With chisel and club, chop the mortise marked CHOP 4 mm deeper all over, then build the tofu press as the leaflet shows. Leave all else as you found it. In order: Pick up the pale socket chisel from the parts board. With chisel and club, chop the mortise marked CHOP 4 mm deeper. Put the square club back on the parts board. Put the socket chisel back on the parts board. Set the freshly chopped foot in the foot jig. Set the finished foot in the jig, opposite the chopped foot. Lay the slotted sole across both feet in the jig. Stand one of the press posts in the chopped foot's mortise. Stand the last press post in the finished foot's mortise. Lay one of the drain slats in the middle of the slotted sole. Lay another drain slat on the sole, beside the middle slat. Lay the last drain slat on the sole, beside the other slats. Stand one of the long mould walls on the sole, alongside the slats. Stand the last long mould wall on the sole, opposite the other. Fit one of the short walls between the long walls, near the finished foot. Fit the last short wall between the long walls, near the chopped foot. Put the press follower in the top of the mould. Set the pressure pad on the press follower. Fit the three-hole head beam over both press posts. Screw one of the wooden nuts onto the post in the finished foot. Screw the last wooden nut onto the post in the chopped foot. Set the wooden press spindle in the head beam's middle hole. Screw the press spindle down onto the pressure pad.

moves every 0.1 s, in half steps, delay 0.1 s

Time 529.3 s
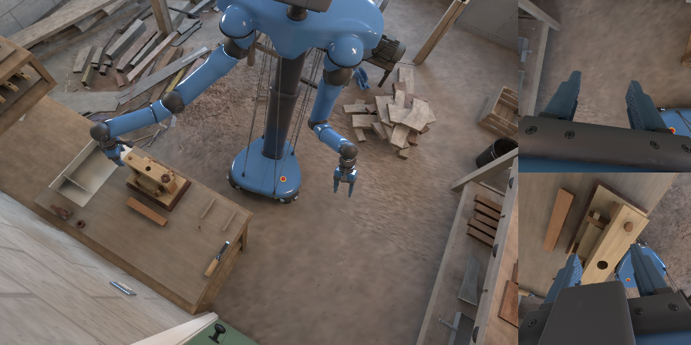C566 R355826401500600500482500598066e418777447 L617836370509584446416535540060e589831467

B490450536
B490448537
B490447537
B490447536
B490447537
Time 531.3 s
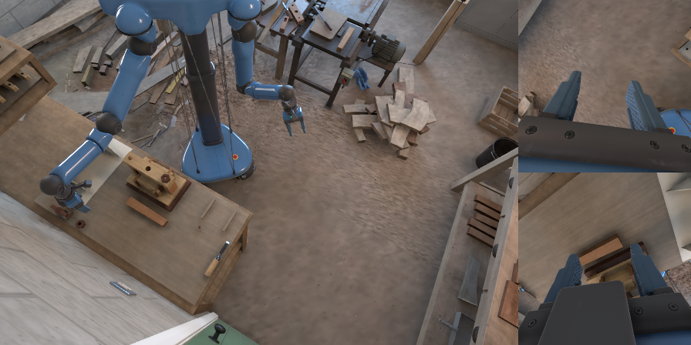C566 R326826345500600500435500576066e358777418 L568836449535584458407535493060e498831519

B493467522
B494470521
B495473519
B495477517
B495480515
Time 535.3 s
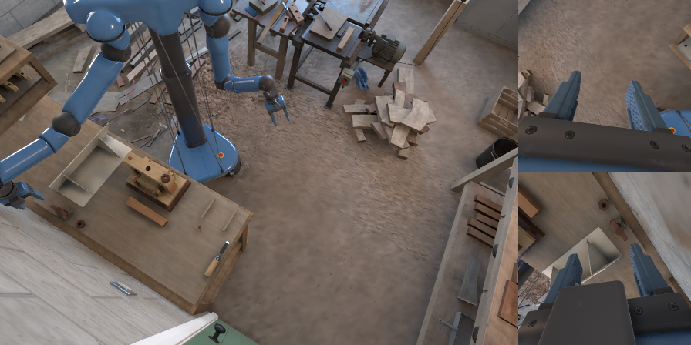C566 R283810344501600500415500447066e324767411 L550836464540584463409535480060e471831524

R500518502e500520500 L500516502e502520500
R500524500e500526500 L500524500e502528498
R500530498e500530500 L500530498e500532500
R500538500e500538500 L500538500e500538500
R500544500e502542500 L500544500e498542502
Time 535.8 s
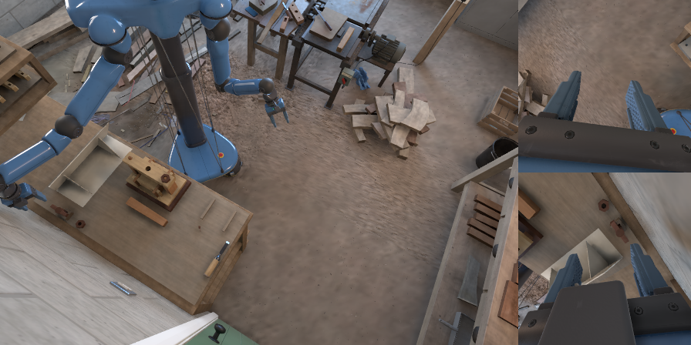C566 R283817344500600500415500447066e324775411 L549843464540584463409535480060e470838524

R500550502e502546500 L500550500e496542504
R500548502e502544500 L500548502e494540504
R500542500e502540500 L500542502e498540502
R500538500e500540500 L500538500e500540500
R500538500e500540500 L500538500e500540500
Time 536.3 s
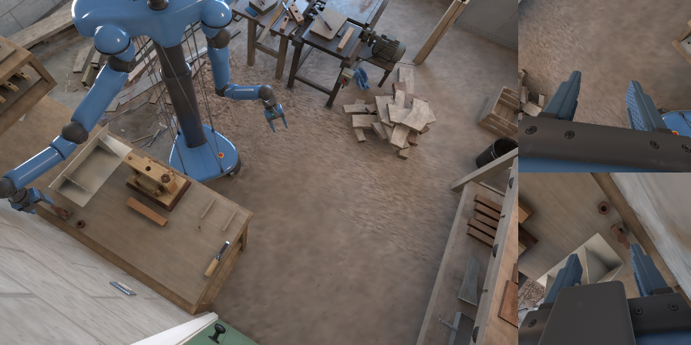C566 R283829344500600500415500447066e324786411 L549856465540584463409535480060e470850525

R500540500e500540500 L500540500e500540500
R500540500e500542500 L500540500e500540500
R500538502e500542500 L500538500e500540500
R500536502e500540500 L500536500e502540500
R500540500e500540500 L500540500e500540500
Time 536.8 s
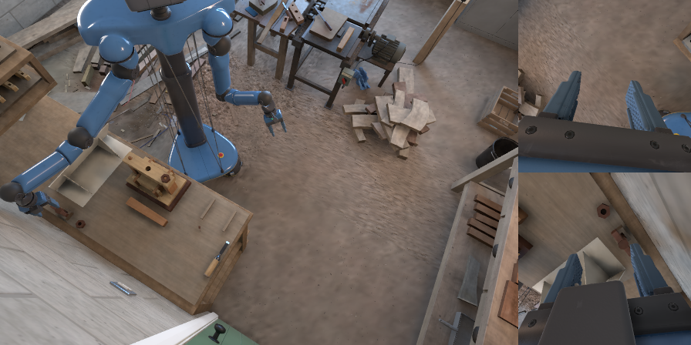C566 R283840344501600500415500447066e324798411 L549867464540584463409535480060e470861525

R500540500e500540500 L500540502e500540500
R500538500e500540500 L500538502e500540500
R500540500e500540500 L500540500e500540500
R500540500e502540500 L500542500e500540500
R500538500e502540500 L500540500e500540500
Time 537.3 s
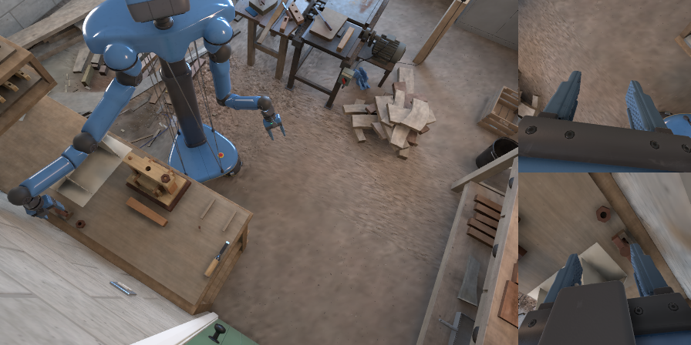C566 R283852344501600500415500447066e324809411 L549878464540584463409535480060e470872525

R500538500e500540500 L500538500e500540500
R500538502e500540500 L500536500e502540500
R500542502e502542500 L500540500e500540500
R500540500e500540500 L500540500e500540500
R500538500e500540498 L500538502e500540500
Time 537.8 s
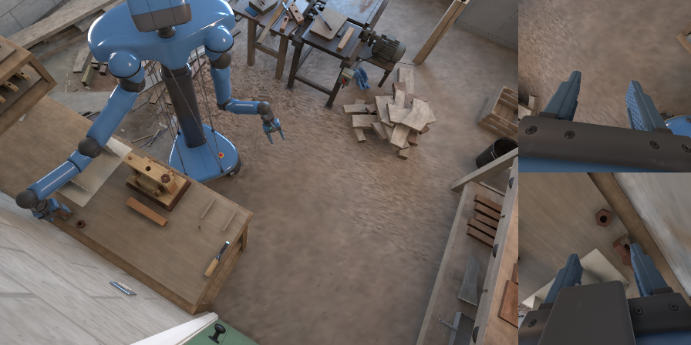C566 R283862344500600500415500447066e324818411 L549888464540584463409535480060e470881525

R500538500e500540500 L500540502e500540500
R500538500e500540500 L500540500e500540500
R500538500e500540500 L500540500e500540500
R500540500e502540500 L500538500e500540500
R500540500e502542500 L500540500e500540500
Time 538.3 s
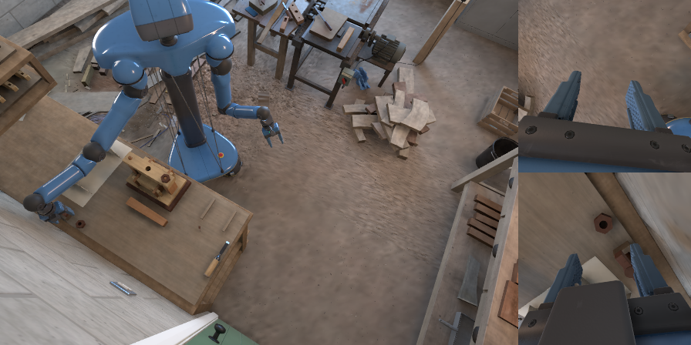C566 R283872344500600500415500447066e324828411 L549899464540584463409535480060e470892525

R500540502e502542500 L500540500e500540500
R500538502e500540500 L500538500e500540500
R500538500e500538500 L500538500e500540500
R500540500e500540500 L500540500e500540500
R500540500e502540500 L500540500e500540500
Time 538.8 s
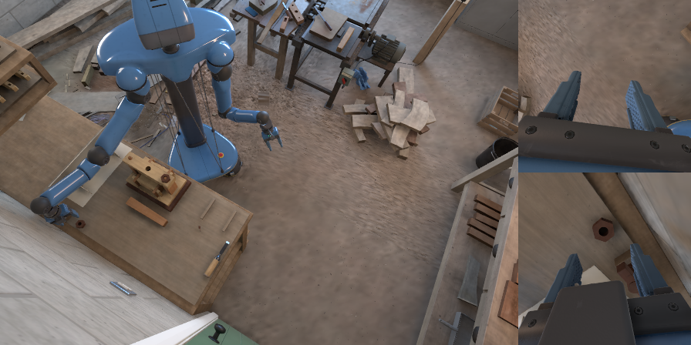C566 R283884344501600500415500447066e324839411 L549910464540584463409535480060e470903525

R500538500e500540500 L500538502e500540500
R500536500e500540498 L500536502e502540498
R500532500e500538498 L500532500e504540498
R500526500e500534498 L500526500e506538496
R500518500e500524498 L500520500e504528498
